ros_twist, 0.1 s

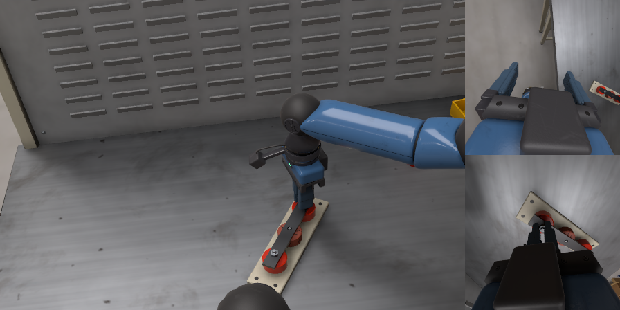R 650 -93 60, 0 0 -100, -89 46 0, 12. L 444 408 284, 45 24 -86, 53 -85 4, 94. Base. Camera 103 570 1002, 54 -49 -68, -72 -69 -9

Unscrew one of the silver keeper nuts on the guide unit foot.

right_twist: {linear: {x: 0.000, y: 0.000, z: 0.000}, angular: {x: 0.00, y: 0.00, z: 2.01}}
right_gripper: {position: 0.000}
left_twist: {linear: {x: 0.000, y: 0.000, z: 0.000}, angular: {x: 0.00, y: 0.00, z: 0.00}}
left_gripper: {position: 0.094}
cmd_vel: {linear: {x: 0.000, y: 0.000}, angular: {z: 0.00}}
